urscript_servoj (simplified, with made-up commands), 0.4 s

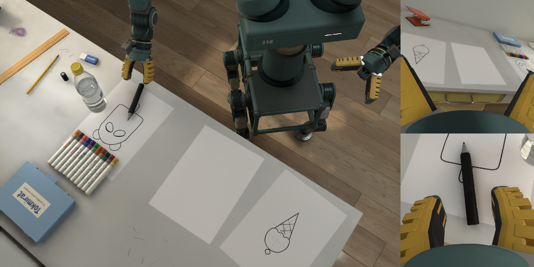R joints 82 28 -1 133 120 46 -3, 235 -555 849, 68 -27 -68, -37 -93 0, 49. L joints 18 35 10 143 118 63 -3, 454 40 1025, 56 -82 -7, -81 -57 16, 87. Torso joints 108. Camera 995 -363 1971, -43 -1 -90, 10 99 -5
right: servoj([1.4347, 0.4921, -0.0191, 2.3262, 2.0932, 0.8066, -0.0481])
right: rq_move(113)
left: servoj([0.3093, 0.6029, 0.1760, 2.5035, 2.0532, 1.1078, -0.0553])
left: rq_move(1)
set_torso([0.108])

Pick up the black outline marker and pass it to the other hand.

right: servoj([1.4419, 0.5794, 0.0076, 2.2825, 2.1522, 0.8145, -0.1119])
right: rq_move(122)
left: servoj([0.3103, 0.6062, 0.1748, 2.5025, 2.0519, 1.1092, -0.0571])
set_torso([0.109])
